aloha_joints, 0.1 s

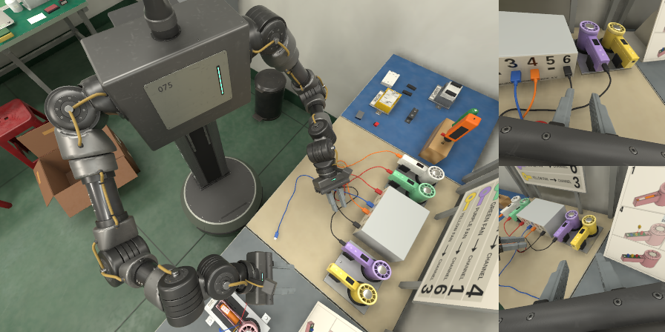R joints 50 18 -33 95 -70 -30 -113, 631 -32 221, 45 67 -59, 83 -55 0, 43. L joints 6 36 -24 119 -12 -57 -132, 548 269 87, 81 -11 -57, -13 -99 0, 26. Torso joints 783. Base. Camera 593 -111 894, -39 22 -89, 54 84 -2
[0.104, 0.622, -0.427, 2.078, -0.212, -0.989, -2.299, 0.23, 0.876, 0.319, -0.583, 1.650, -1.218, -0.523, -1.973, 0.39, 0.783, 0.000, 0.000, 0.000]

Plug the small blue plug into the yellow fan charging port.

[0.142, 0.626, -0.484, 2.095, -0.406, -0.877, -2.247, 0.23, 0.877, 0.319, -0.583, 1.650, -1.219, -0.523, -1.972, 0.39, 0.783, 0.000, 0.000, 0.000]
